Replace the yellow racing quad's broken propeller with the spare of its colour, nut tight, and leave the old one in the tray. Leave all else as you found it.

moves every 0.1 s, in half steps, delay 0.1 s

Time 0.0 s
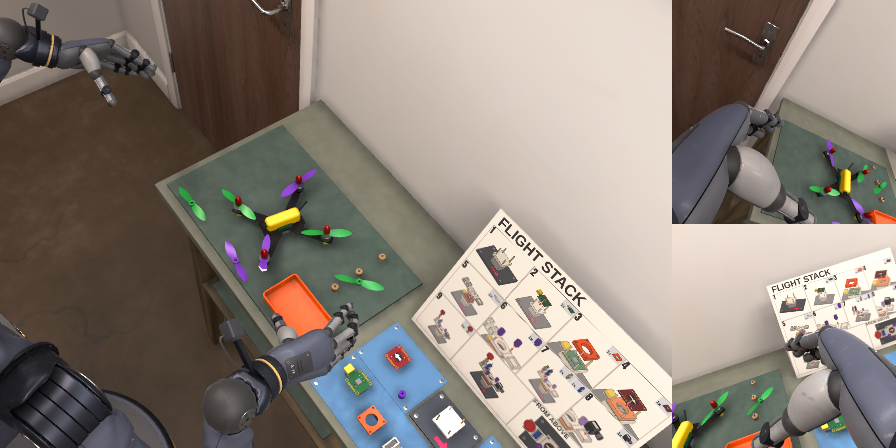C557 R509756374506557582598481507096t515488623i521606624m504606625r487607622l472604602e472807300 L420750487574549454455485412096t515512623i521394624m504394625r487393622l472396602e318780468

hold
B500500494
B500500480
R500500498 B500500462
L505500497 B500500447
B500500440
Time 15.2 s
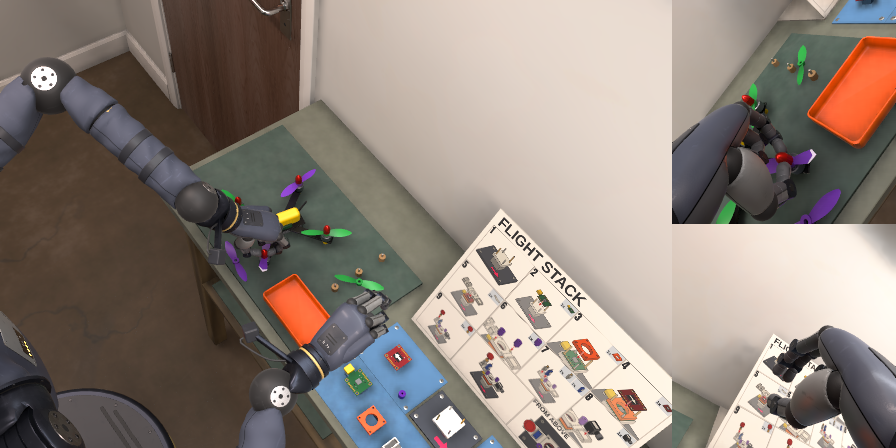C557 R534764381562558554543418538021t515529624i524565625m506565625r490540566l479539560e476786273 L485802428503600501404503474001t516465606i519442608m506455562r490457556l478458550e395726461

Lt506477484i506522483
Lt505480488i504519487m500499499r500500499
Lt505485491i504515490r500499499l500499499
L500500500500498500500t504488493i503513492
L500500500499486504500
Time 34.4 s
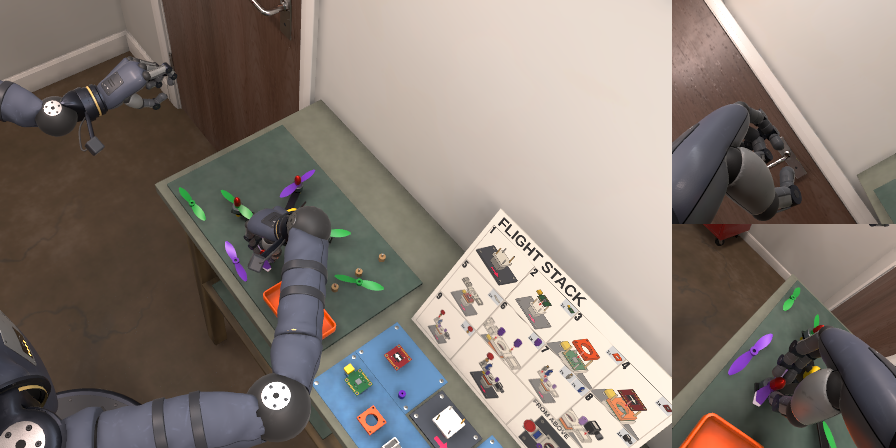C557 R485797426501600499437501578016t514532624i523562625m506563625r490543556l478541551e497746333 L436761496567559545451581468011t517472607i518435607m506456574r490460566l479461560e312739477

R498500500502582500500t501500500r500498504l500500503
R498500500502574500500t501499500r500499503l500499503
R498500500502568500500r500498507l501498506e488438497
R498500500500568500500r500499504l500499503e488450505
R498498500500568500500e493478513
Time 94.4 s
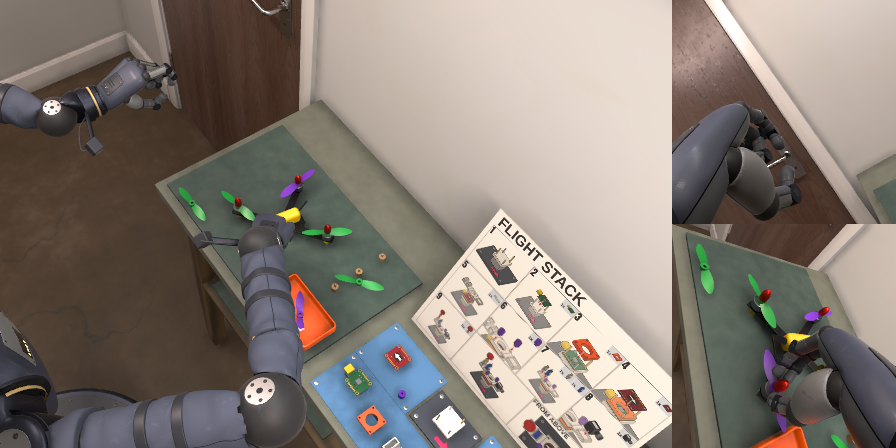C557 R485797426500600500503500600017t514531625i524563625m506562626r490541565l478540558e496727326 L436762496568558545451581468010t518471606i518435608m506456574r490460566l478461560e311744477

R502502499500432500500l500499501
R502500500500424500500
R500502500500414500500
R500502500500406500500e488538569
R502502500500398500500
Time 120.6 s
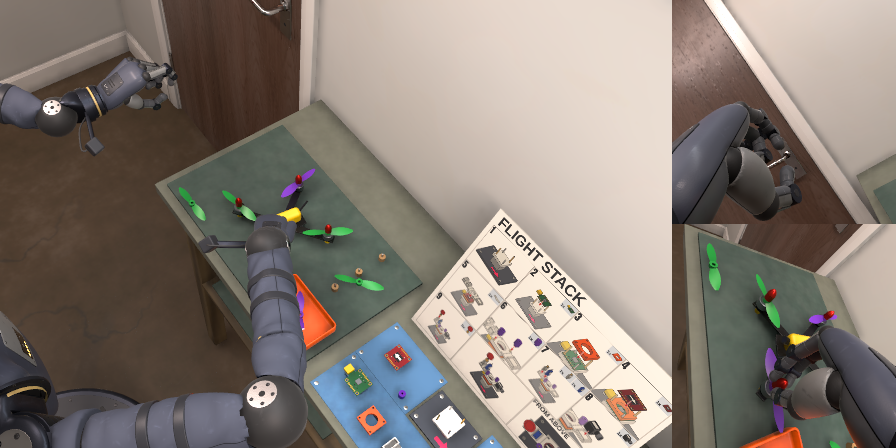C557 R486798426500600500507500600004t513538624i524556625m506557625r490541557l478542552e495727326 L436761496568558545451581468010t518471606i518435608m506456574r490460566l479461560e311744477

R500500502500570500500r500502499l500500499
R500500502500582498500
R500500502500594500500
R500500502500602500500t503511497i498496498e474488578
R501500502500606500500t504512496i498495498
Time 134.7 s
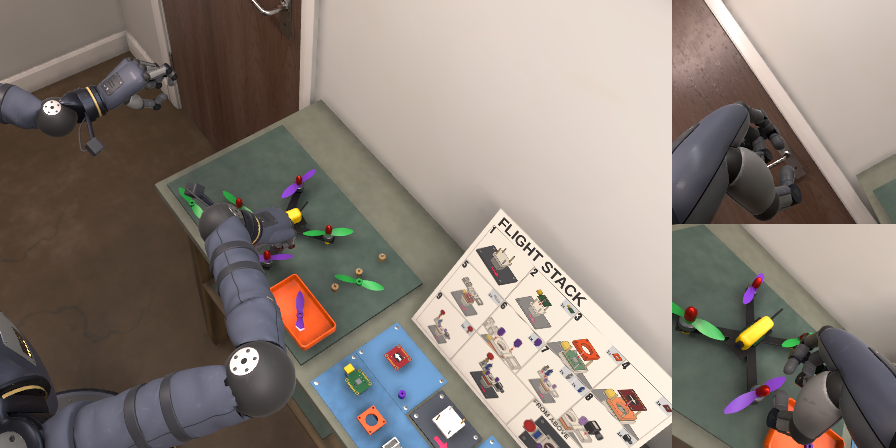C557 R487790426500600500571500571010t517529607i518565608m506543574r490540566l479539560e491719334 L436762495568558545451581468010t518471606i518435608m506456574r490460566l479461560e311744477

R500514500
R500522498
R500528500
R500534500
R500536500
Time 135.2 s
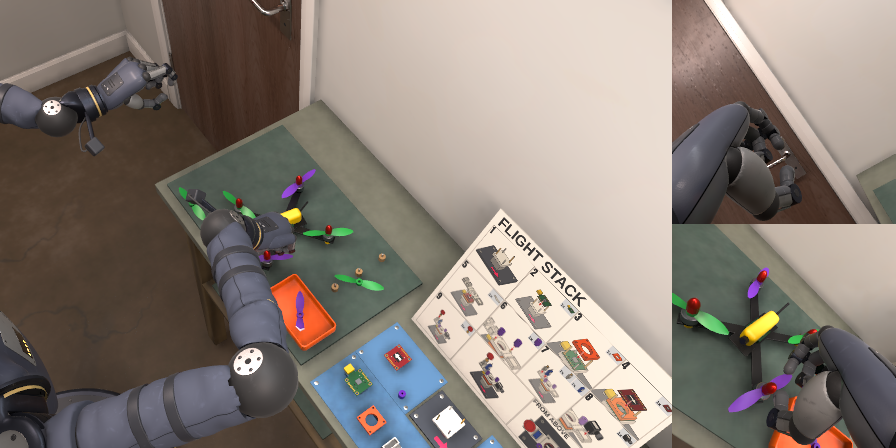C557 R487795426500600500571500570010t517529607i518565608m506543574r490540566l479539560e492721334 L436762496568558545451581468010t518471606i518435608m506456574r490460566l479461560e311744477

R500532500e502514507
R500526500e501508504
R500516500e501506502
Re500500502
hold
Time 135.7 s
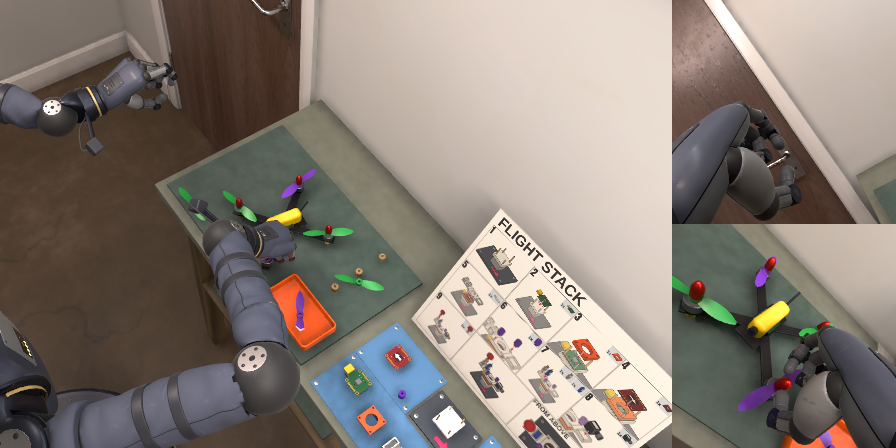C557 R487802426500600500571500570010t517529607i518565608m506543574r490540566l479539560e493725336 L436761496568558545451581468010t518471606i518435608m506456574r490460566l479461560e311744477

hold
hold
R502502499505500495500t500505500i500495500
R502504499511500490500
R500504498i501495500
Rt500498500i501494500
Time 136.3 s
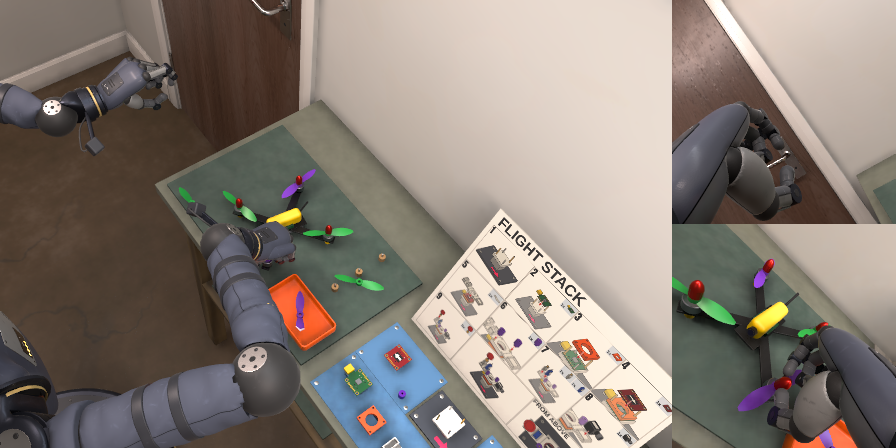C557 R487802426502600502571497570007t517531607i518563608m506543574r490540566l479539560e493725335 L436762496568558545451581468010t518471606i518435608m506456574r490460566l478461560e311744477

Ri501494500
Ri500494500
Rt501505497i501495496m500500499r500500499l500500499
R499500498t502517491i503486489m500500497r500500497l500500497
Rt503526485i505479482
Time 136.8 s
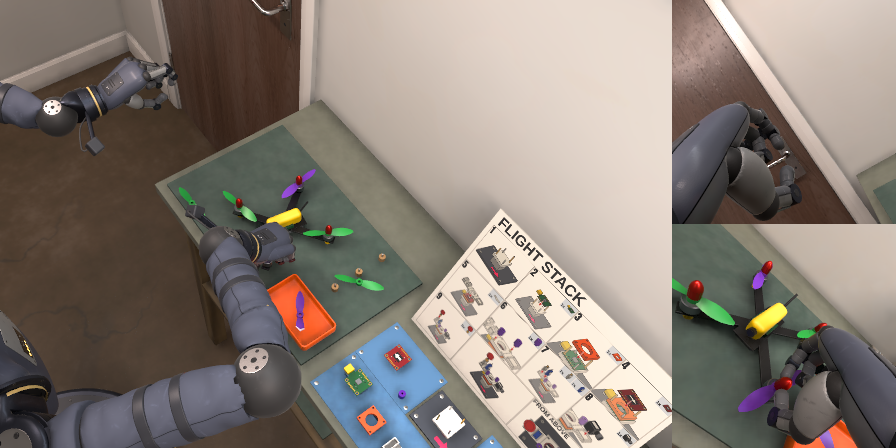C557 R488802426504600505571494570004t517531606i519556609m506543574r490540566l479539560e493725335 L436762496568558545451581468010t518471606i518435608m506456574r490460566l479461560e311744477

Rt504526483i506477480m500500497r500500497
Rt504528482i506474479m500500497r500500497l501501498
Ri506474478m500500497l501501498
Rt504527481m500500497r500500497l501501498
R502500500500502500500m500500497r500500497l500500498
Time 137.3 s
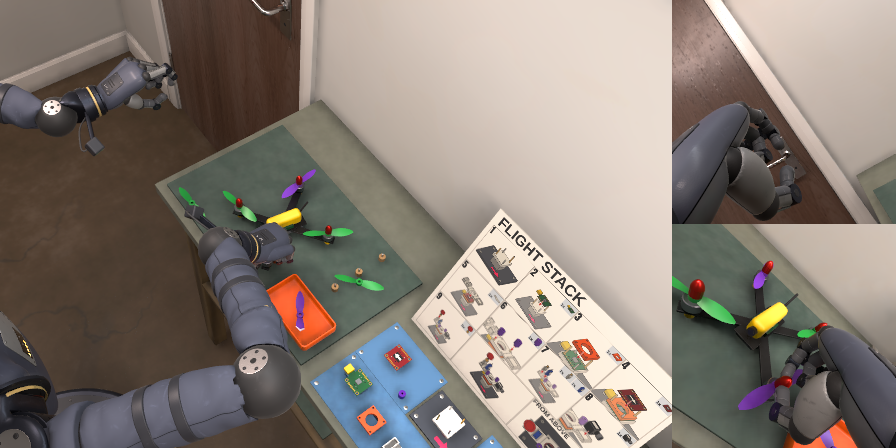C557 R487802426504600504571494570001t518534607i519557609m506544569r491540562l479540556e493725335 L436761496568558545451581468010t518471606i518435608m506456574r490460566l479461560e311744477

R502500500500516500500
R500500500500530500500m500500497r499500497l500500498
R500500500500538500500
R500500500500540500500m500500497r500501498l500501498
R500502500500540500500e484496539
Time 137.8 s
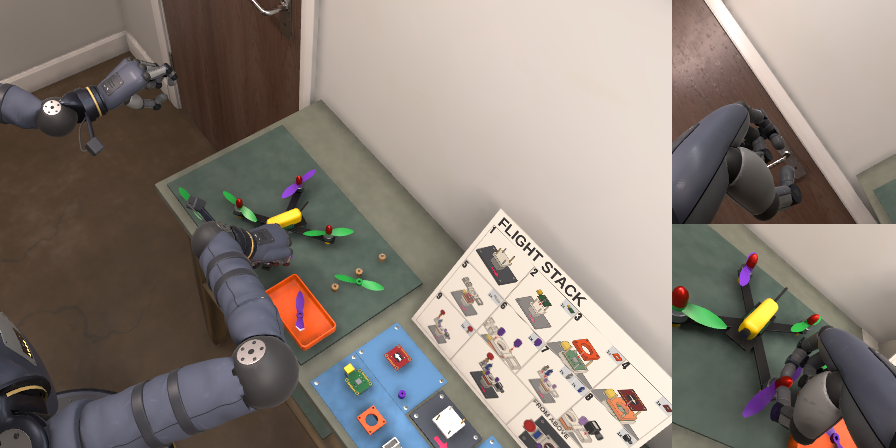C557 R487802426505600504582494556001t517534607i519557609m507544565r490540558l479540553e492725340 L436762496568558545451581468010t518471606i518435608m506456574r490460566l479461560e311744477

R500502500500540500500
R500502500500540500500m500501499r499501499l500501499
R500502500500538500500
R500502500498524500500
Rt507526479i506473476r500502499
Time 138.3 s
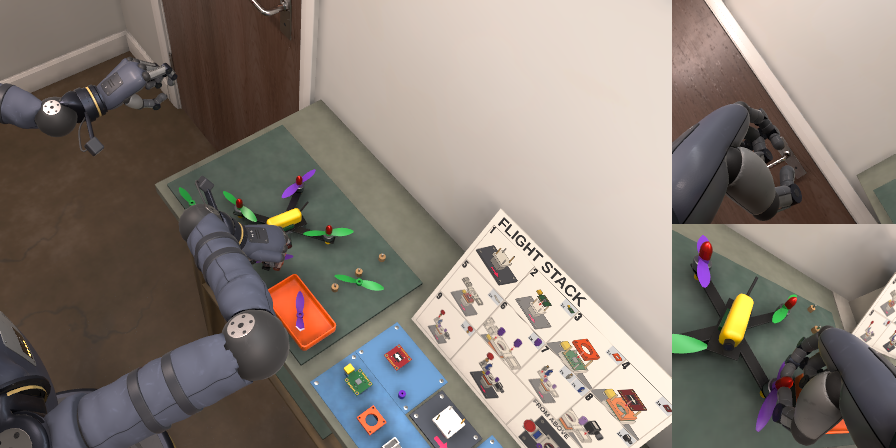C557 R487802426506600503597493524001t514534607i519557609m507544563r490542556l478542551e489726349 L436762496568558545451581468010t518471606i518435608m506456574r490460566l478461560e311744477

R500502498500502500500
hold
hold
R500502500500516500500
R500502498500530500500
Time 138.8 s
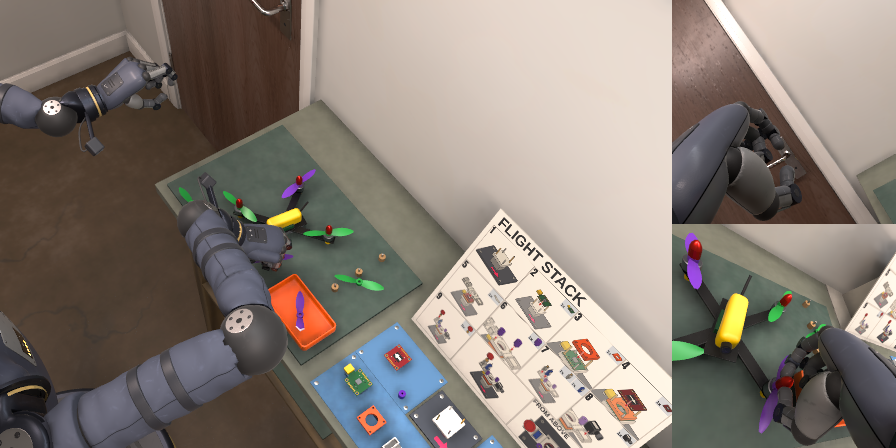C557 R487802426507600502598493520001t514535607i519558609m507545563r490543555l478542551e488726350 L436762496568558545451581468010t518471606i518435608m506456574r490460566l479461560e311744477

R500502500500524500500
Rt509526480
hold
hold
R502502500500518500500e490496516
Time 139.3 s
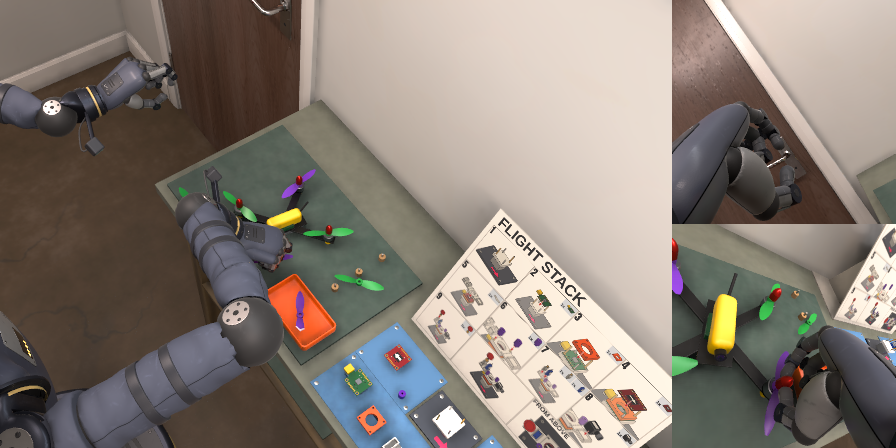C557 R487802425507600501600493506001t514535607i519558609m507545563r490543555l478542551e487727353 L436761496568558545451581468010t518471606i518435608m506456574r490460566l478461560e311744477

R502502500500532500500
R499502504498524500500
R499500504i507473478
hold
hold
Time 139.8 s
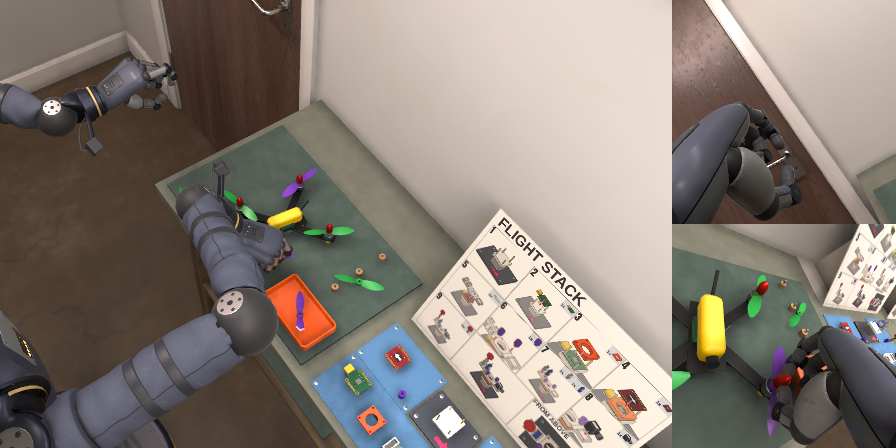C557 R487802425507600499599493490001t516535606i519557609m507545563r490543555l478542551e484727357 L436762496568558545451581468010t518471606i518435608m506456574r490460566l479461560e311744477

Rt505521486i505478485
Rt502508496i502492496
R501498502t500499500i500501500
Rt500498500i500502500
Rt500496500i499504500
R500498500t500495500i499504499
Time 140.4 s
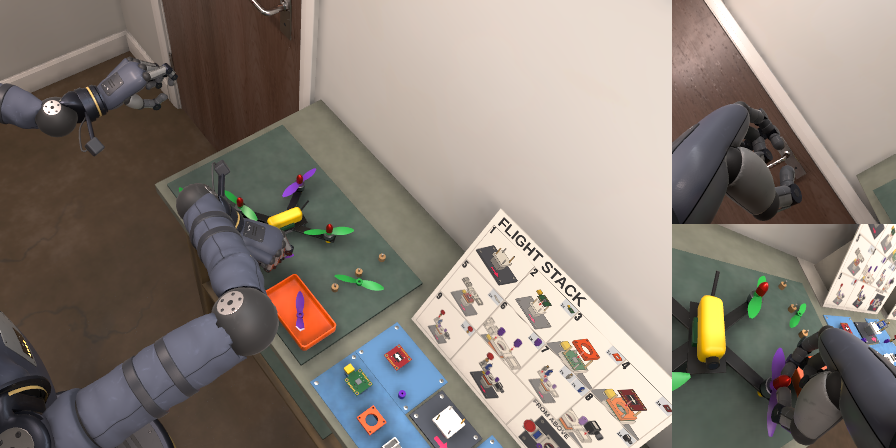C557 R487802426507600499599493491003t515533607i518559609m507545563r490543555l478542551e484727357 L436762496568558545451581468010t518471606i518435608m506456574r490460566l479461560e311744477

Rt500488499i498512499m500499505r500498504l501498503
R500496498t499483501i498518499m500498507l500499503
R500478498t500485503i498517502m500499509r500498507l500499504
R500456498m500500506r500500504l500499502
R501432496i499504502m500501504r500500503l501497504
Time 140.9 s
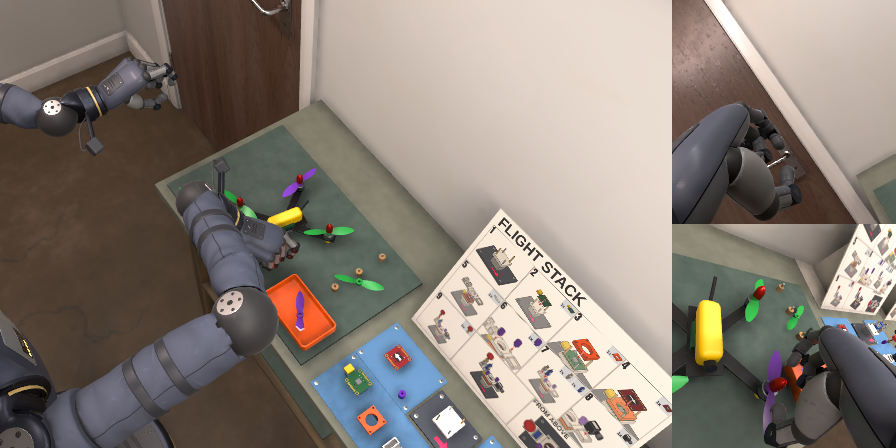C557 R487800425507600499599493490028t515516608i516576609m507543569r490541560l478541554e484726357 L436762496568558545451581468010t518471606i518435608m506456574r490460566l479461560e311744477

R506422493502498500500r500500502l501498503
R512432487505486497500m500500502r500500502l501500504e507458458
R516450479506474493500r500500502l500500502
R517464473506468491500r500500502l500500501
R520470472508466492500
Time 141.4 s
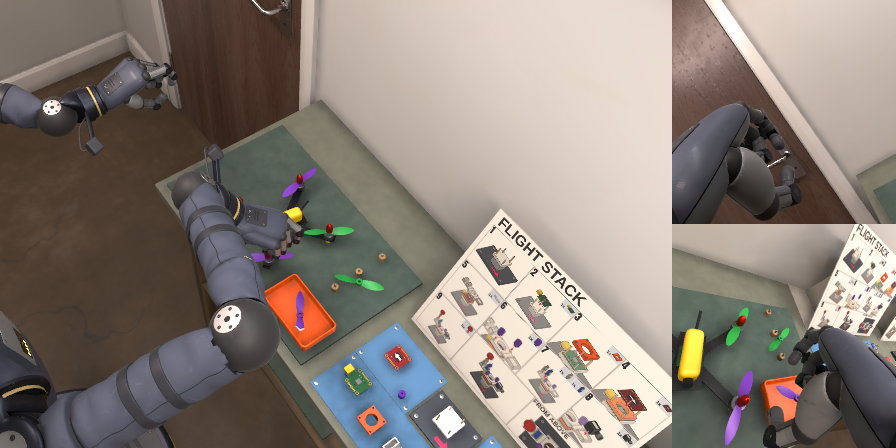C557 R490782422510599504599490503034t515513610i515580610m507543574r490541565l479539559e486717348 L436762496568558545451581468010t518471606i518435608m506456574r490460566l479461560e311744477

R524472471510466492500r500499501
R526470470510466492500
R524472469508464492500
R523472469509466490500
R520476472510472484500e509506424
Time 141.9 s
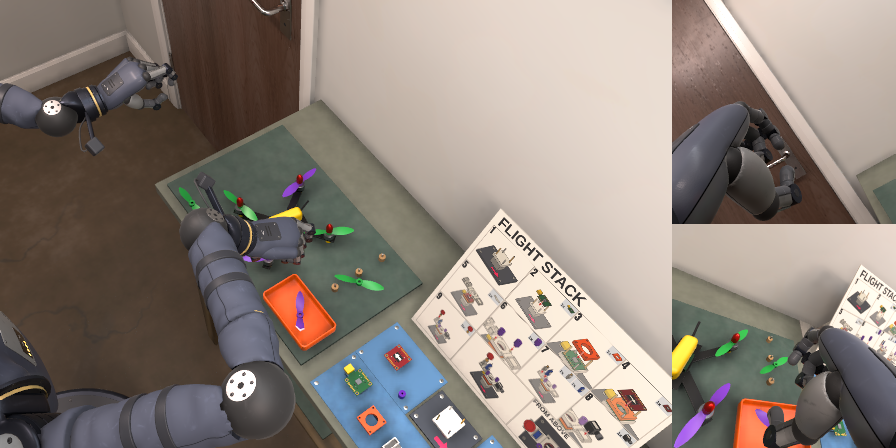C557 R496774415515598516592481533034t515513610i515580610m506543574r490540566l479539559e491715326 L436762496568558545451581468010t518471606i518435608m506456574r490460566l478461560e311744477

R517480475514476477500e504506435
R514482479515478475500
R512482478517478475500
R514484477517478475500
R515484475515478473500
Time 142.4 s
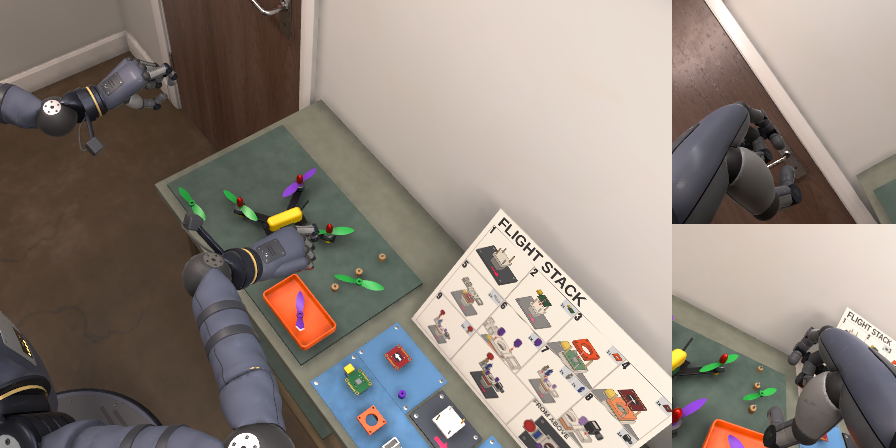C557 R501769409530590533576457549034t515513610i515580610m506543574r490540566l479539559e493718307 L436762496568558545451581468010t518471606i518435608m506456574r490460566l479461560e311744477

R514484477515478473500
R514484479517478475500
R514484477517478475500e491536432
R516484477515480475500
R513486481514482479500
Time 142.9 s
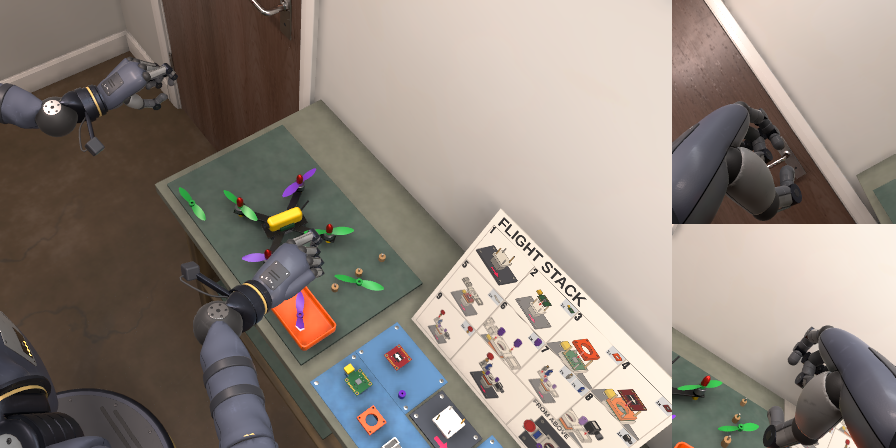C557 R505764403541575552552434554034t515513610i515580610m506543574r490540566l479539559e492728289 L436762496568558545451581468010t518471606i518435608m506456574r490460566l479461560e311744477

R510490484510486484500
R506494491506492491500
hold
hold
R500500500500500500500
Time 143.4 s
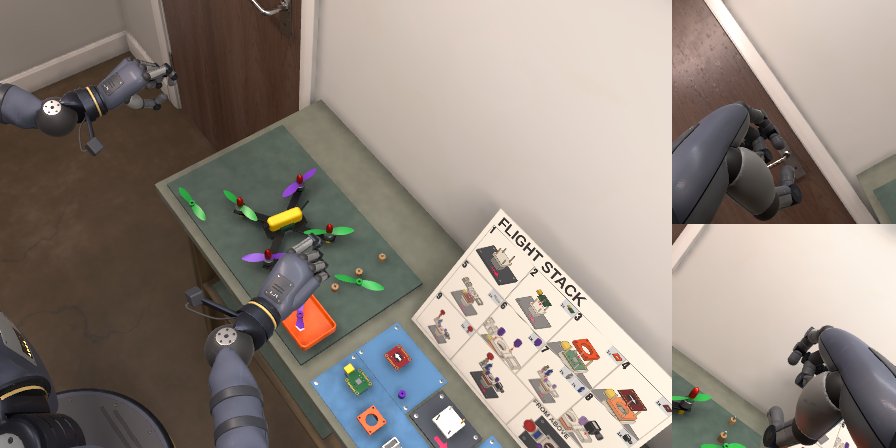C557 R507762401544567560540426554034t515513610i515580610m506543574r490540566l479539559e490734280 L436762496568558545451581468010t518471606i518435608m506456574r490460566l479461560e311744477

hold
hold
hold
hold
hold
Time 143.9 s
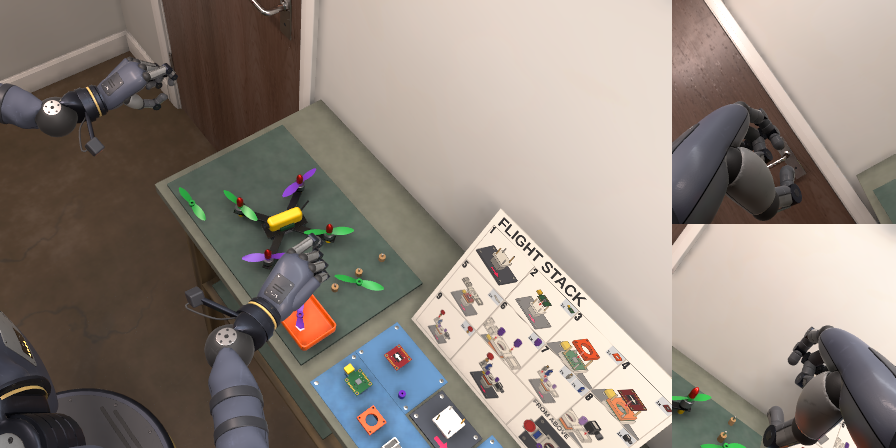C557 R507762401544567560540426554034t515513610i515580610m506543574r490540566l479539559e490734280 L436762496568558545451581468010t518471606i518435608m506456574r490460566l479461560e311744477

hold
hold
hold
hold
hold
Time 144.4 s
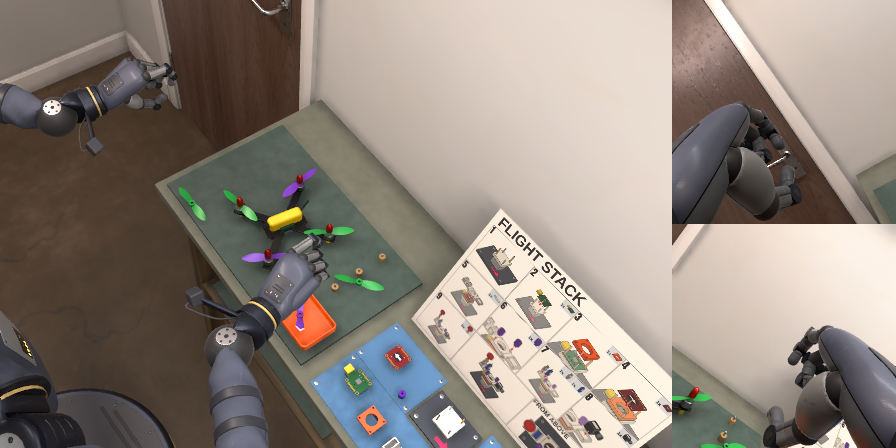C557 R507762401544567559540426554034t515513610i515580610m506543574r490540566l479539559e490734280 L436762496568558545451581468010t518471606i518435608m506456574r490460566l478461560e311744477

done
